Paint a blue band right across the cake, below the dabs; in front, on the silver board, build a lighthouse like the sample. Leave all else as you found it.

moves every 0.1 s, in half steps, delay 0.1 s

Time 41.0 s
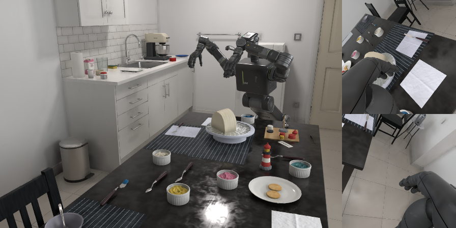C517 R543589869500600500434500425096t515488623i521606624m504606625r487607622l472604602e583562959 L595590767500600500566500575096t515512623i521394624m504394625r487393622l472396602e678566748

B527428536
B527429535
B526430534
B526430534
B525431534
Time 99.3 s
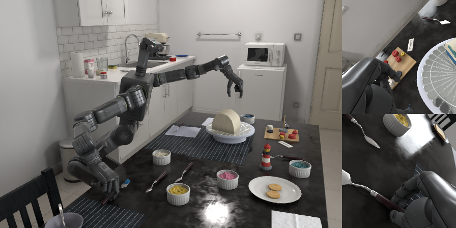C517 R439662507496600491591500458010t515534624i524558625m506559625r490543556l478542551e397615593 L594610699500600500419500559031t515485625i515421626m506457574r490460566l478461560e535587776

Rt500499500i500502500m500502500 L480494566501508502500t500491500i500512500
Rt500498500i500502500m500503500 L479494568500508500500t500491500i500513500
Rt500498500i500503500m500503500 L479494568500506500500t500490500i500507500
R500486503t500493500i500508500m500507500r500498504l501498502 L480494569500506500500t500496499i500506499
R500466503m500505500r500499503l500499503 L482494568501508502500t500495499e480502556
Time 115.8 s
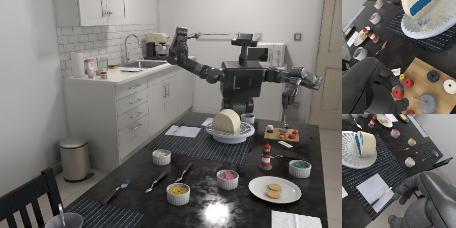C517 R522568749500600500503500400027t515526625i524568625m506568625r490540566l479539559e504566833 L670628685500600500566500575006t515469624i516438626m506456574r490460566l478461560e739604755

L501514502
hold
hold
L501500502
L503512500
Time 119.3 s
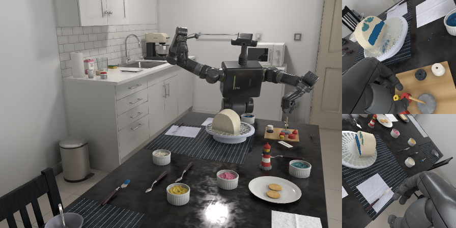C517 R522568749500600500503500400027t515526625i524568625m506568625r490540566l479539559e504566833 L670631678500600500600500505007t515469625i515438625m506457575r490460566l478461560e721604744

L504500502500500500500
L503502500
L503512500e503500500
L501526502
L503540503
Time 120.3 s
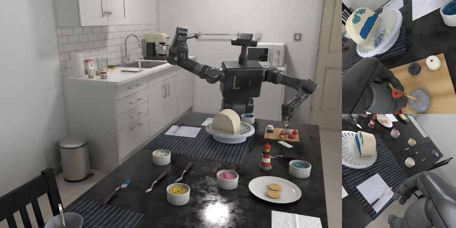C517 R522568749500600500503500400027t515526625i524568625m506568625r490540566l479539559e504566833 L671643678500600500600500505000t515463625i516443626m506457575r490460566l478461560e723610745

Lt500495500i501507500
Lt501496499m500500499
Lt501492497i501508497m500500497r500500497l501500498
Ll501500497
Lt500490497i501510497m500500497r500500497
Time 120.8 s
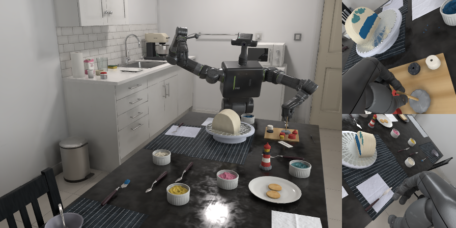C517 R522568749500600500503500400027t515526625i524568625m506568625r490540566l479539559e504566833 L671643678500600500600500505000t515462625i516445626m506457572r490460564l479461558e723610745

Lm500500497r500500497l501500497
hold
L503490503t501491497m500500497r500500497l500500498
L501476502
L498454501m500500497r500499498l500499498
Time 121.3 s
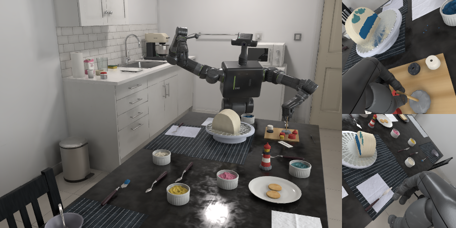C517 R522568749500600500503500400027t515526625i524568625m506568625r490540566l479539559e504566833 L671641678500600500600500505000t514461625i516445626m506456568r490460560l479461555e723609745

L494432502500498500500
L474428501500492500500
L438442498500484500500m500499499r500499499l500499499e473466486
L402462496499478498500e460474484
L380470497499472498500e450480482
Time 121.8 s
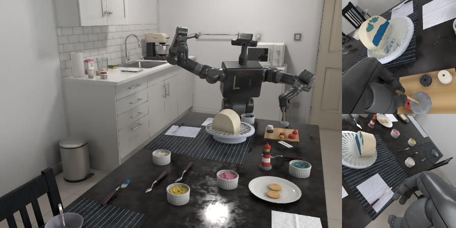C517 R522568749500600500503500400027t515526625i524568625m506568625r490540566l479539559e504566833 L662628677500600500599500513000t514461625i516445626m506456566r490459559l479459553e719603743

L374476499500468500500e442482481
L371478502500466500500e435480482
L372478504498468501500e429474484
L372478506498468501500
L373478508498468501500
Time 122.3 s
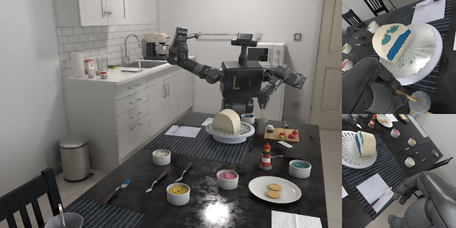C517 R522568749500600500503500400027t515526625i524568625m506568625r490540566l479539559e504566833 L629623676501600501592499539000t514461625i516445626m506455566r490459558l478459553e704597738

L377480510498468501500
L391482511498472501500
L410484511498476501500e423464505
L432490510498482501500e441460508
L457502508498488501500t502491498e461468507
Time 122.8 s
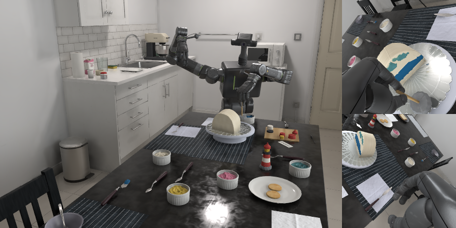C517 R522568749500600500503500400027t515526625i524568625m506568625r490540566l479539559e504566833 L599618678500600500579500561000t514461625i516445626m506455566r490459558l478459553e680587738

L477514507500494500500e478488505
L491520502e491504502
L498516501e497510500
L503508503498500501500e500504497
hold
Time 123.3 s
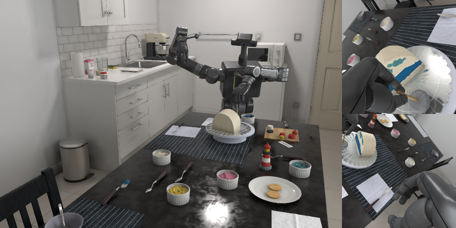C517 R522568749500600500503500400027t515526625i524568625m506568625r490540566l479539559e504566833 L596623679500600500577500563000t515462625i516445626m506455566r490459558l478459553e678587738

L503496503
hold
L501500502
L501508502
L503518503
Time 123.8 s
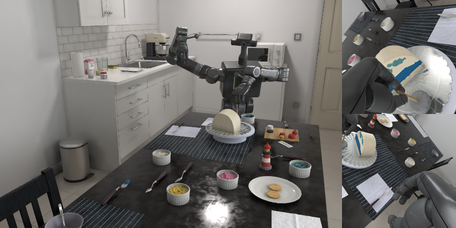C517 R522568749500600500503500400027t515526625i524568625m506568625r490540566l479539559e504566833 L596623679500600500577500563000t515462625i516445626m506455566r490459558l478459553e678587738

L503522503
L504516502t501493498i501507498
L503510500t500498499i500502499
Lt500501500i500499500
Lt500501500i500499500
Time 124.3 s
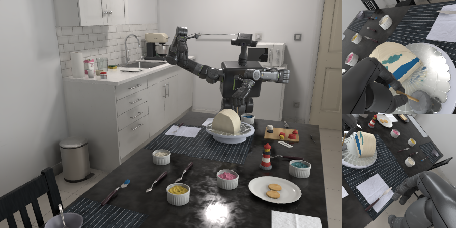C517 R522568749500600500503500400027t515526625i524568625m506568625r490540566l479539559e504566833 L596627679500600500577500563000t515463625i516444626m506455566r490459558l478459553e679589738

Lt500502500i500498500
L501500502t500502500i499498500
Lt500505500i499495500m500500501r500500501l500500501
L503498503t500507499i499492499m500500502r500500502l501502503
Li499494499
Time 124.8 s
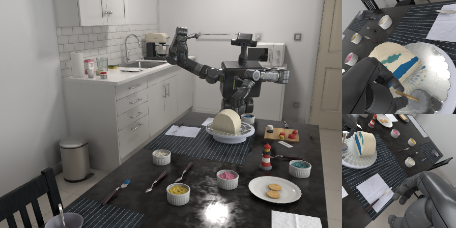C517 R522568749500600500503500400027t515526625i524568625m506568625r490540566l479539559e504566833 L596628679500600500577500563005t514467625i515440626m506455567r490459559l479460554e679589738

Lt501503499m500502505r500500502l501502503
Li500499500r500500502l500500502
L501494502m500500505l500500502
L501480502m500500502r500500502l500500502
L501462504m500500502
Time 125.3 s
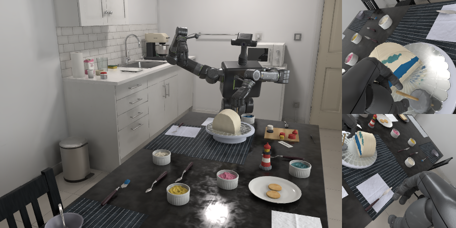C517 R522568749500600500503500400027t515526625i524568625m506568625r490540566l479539559e504566833 L596627679500600500577500563009t515470624i515436626m506457572r490459562l479461557e679589738

L503438503m500500502r499500502l500500502
L503424503r499500502
L501430502r500500502
L500448503e481464511
L503472503r500501501
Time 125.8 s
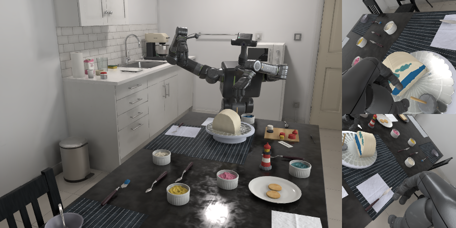C517 R522568749500600500503500400027t515526625i524568625m506568625r490540566l479539559e504566833 L596613679500600500577500563009t515470624i515436626m506457574r490459565l479461559e676583739

L503486503
hold
hold
Lt500501501i500498501
Lt499510502i500488502m499499511
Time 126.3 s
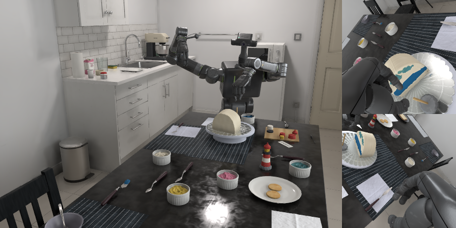C517 R522568749500600500503500400027t515526625i524568625m506568625r490540566l479539559e504566833 L596610679500600500577500563009t515471624i515436626m506457574r490460566l479461559e675580740

Lt499524503i502475502m498489532
Lt500535500i505466499m498463547
Lt501532496i505472497m498442538
Li507483496m502454518
Lm502471502
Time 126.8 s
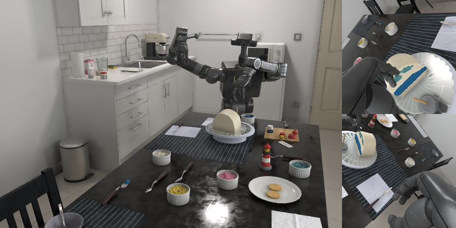C517 R522568749500600500503500400027t515526625i524568625m506568625r490540566l479539559e504566833 L596610679500600500577500563093t515509624i521397625m504406626r490460566l479461559e675580740

Lm502488499
hold
L506498500t500492502i500501500m500504500
L519504494t500486502i500506500m500511500
L539514488t500483501i500508499m500512500
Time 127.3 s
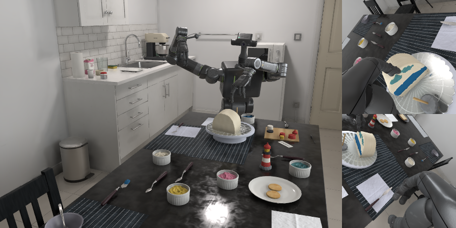C517 R522568749500600500503500400027t515526625i524568625m506568625r490540566l479539559e504566833 L597611679500600500577500563090t515506624i523402627m506400625r490460566l479461559e676580740

L569528476m500512500
L594538465t499490500i500508499m500512500
L610546462i500511500m500512500e576530491
L612548465t500493500i500512500m500505500e578530497
L615552466t500496500i500505500m500505500e577534501
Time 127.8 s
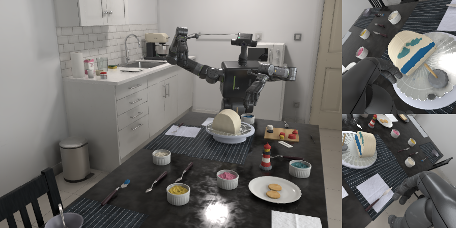C517 R522568749500600500503500400027t515526625i524568625m506568625r490540566l479539559e504566833 L617620671500600500577500563059t515490625i523415625m506417625r490460566l479461559e690585738

L616556467t500497500i500503500
L615554468t500499500m500502500
L617556471t500495500i500504500m500503500r500500497l500499498
L616556476t500499500i500501500m500501500r501500500l501500500
L614558477r500500501l500500501e549534514
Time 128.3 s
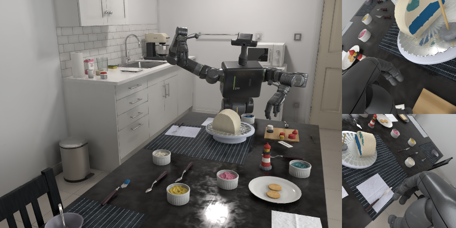C517 R522568749500600500503500400027t515526625i524568625m506568625r490540566l479539559e504566833 L649636662500600500577500563048t515485625i523422625m506421625r490460564l479461558e711598740

L611558479e543530513
L604554483502500499500
L579544488
L556528492
L527512498
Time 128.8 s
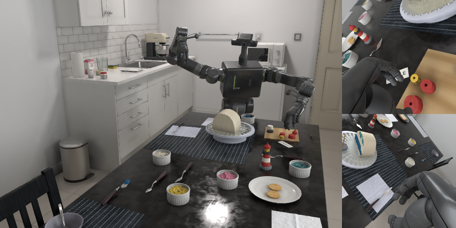C517 R522568749500600500503500400027t515526625i524568625m506568625r490540566l479539559e504566833 L671649658500600501577500563050t515486625i523421625m506421625r490460566l478461560e719604743

L511502501
L503498503
hold
hold
L501512502
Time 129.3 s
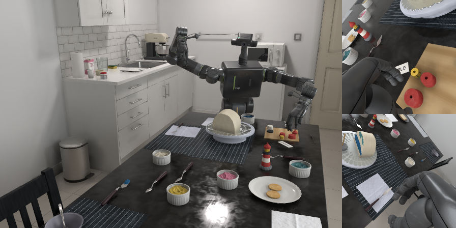C517 R522568749500600500503500400027t515526625i524568625m506568625r490540566l479539559e504566833 L673649658500600500577499563050t515486625i523421625m506421625r490460566l478461560e720605743

L498526501
L498542501
L501544502t500497500i500503500m500503500
L501540502t500495500i500505500m500505500
L501528502
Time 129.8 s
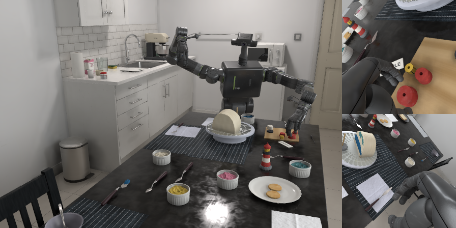C517 R522568749500600500503500400027t515526625i524568625m506568625r490540566l479539559e504566833 L673659658501600501577499563045t515484625i523423625m506423625r490460566l478461560e719610743

L501512502498500501500t500495500i500505500m500505500
L503502503t500496500i500505500m500505500
Lt500496500i500505500m500505500
Lt500495500i500505500m500505500
L501498502t500500499i500499500m500505500
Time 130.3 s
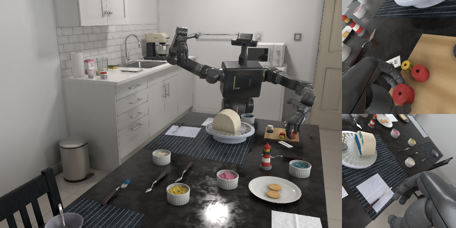C517 R522568749500600500503500400027t515526625i524568625m506568625r490540566l479539559e504566833 L673661658500600500577500563034t515479625i524430626m506430626r490460566l478461560e719611744

Lt500496499i500502499m500501499l501500499
Lt501491498i500504499m500502499r500500498l501500498
L501488502t501487498i500505499m500503498r500500497l501500497
L501468502t501491499i500504500m500503499
L491442502r500500497l501500497e499466496
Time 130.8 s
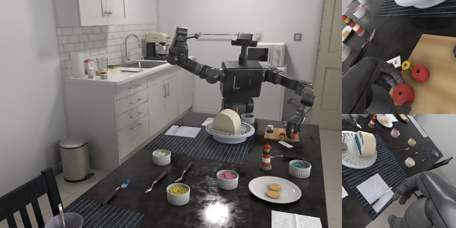C517 R522568749500600500503500400027t515526625i524568625m506568625r490540566l479539559e504566833 L673658658500600500577500563033t515478624i524429625m506430625r490460564l479461557e719610744

L474424504i499505499m500504499r500500497
L447418508l501499498
L417424513t500491498r500500497l500500498
L393430520l500500498
L387434522t501490498r500499497l500500498e447458484
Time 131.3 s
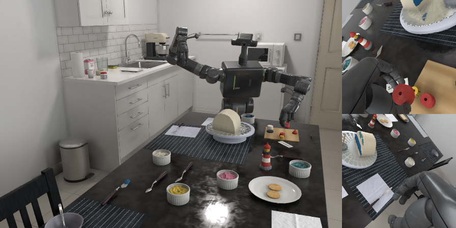C517 R522568749500600500503500400027t515526625i524568625m506568625r490540566l479539559e504566833 L657640660500600500577500563033t515478624i524430625m506430625r490460560l479461554e713600741

L386434526l500499498e442456487
L387436528i499505499r500499498e436458489
L388440532r500499498l500499499e433462492
L389444533t501490498m500505499l500499499
L388444538r500499499
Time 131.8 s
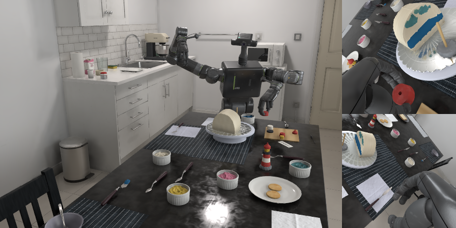C517 R522568749500600500503500400027t515526625i524568625m506568625r490540566l479539559e504566833 L630626666500600500577500563033t515478624i523430625m506430625r490459557l478459552e701591738

L387446543t501489498i500506499m500505498r499499499l500499499
L393450544r499498499
L401454544498498501500e427464510
L420470539
L445488528
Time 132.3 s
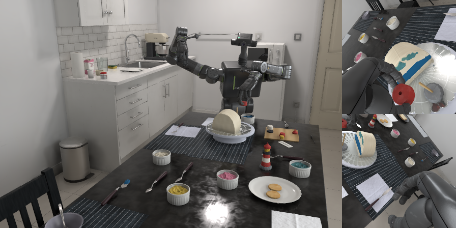C517 R522568749500600500503500400027t515526625i524568625m506568625r490540566l479539559e504566833 L600614677500600500577500564032t515478624i524430625m506431625r490457556l478458551e679581739

L470506517
L486516509
L498516504
hold
hold
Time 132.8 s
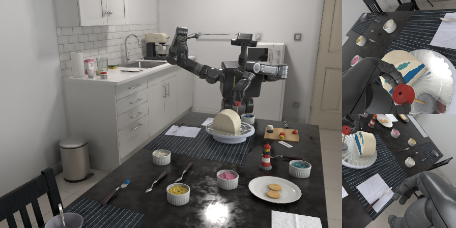C517 R522568749500600500503500400027t515526625i524568625m506568625r490540566l479539559e504566833 L596617679500600500577500564032t515478624i524430625m506431625r490457556l478458551e677583739

hold
hold
L504502502
L504506502
L504512502
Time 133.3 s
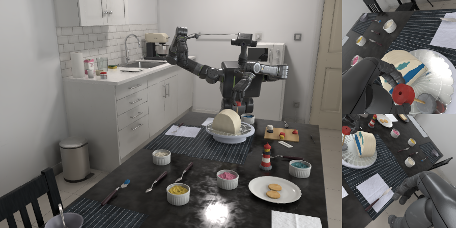C517 R522568749500600500503500400027t515526625i524568625m506568625r490540566l479539559e504566833 L596617679500600500577500564032t515478624i524430625m506431625r490457556l478458551e677583739

L503516503
L503520503
L503524503
L501532502
L501544502
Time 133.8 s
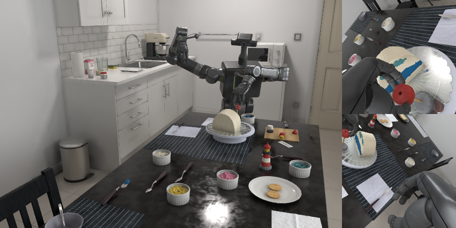C517 R522568749500600500503500400027t515526625i524568625m506568625r490540566l479539559e504566833 L596623679500600500577500564032t515478624i524430625m506431625r490457556l478458551e678586739

L503550503
L503552503e505520496
L503552503
L501550502
L501540502
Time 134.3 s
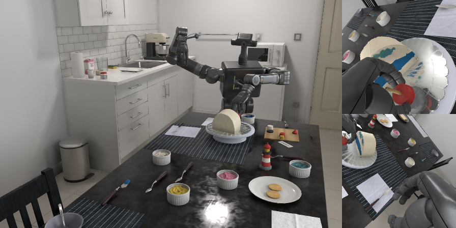C517 R522568749500600500503500400027t515526625i524568625m506568625r490540566l479539559e504566833 L596637679500600500577500564032t515478624i524430625m506431625r490457556l478458551e680593737

L501528502t501491499i499505499m500503499
L503516503t500497500i500502500m500501500
L503508503t500501500i500499500m500499500
Lt500501500i500499500m500499500
Lt500502500i500498500m500498500
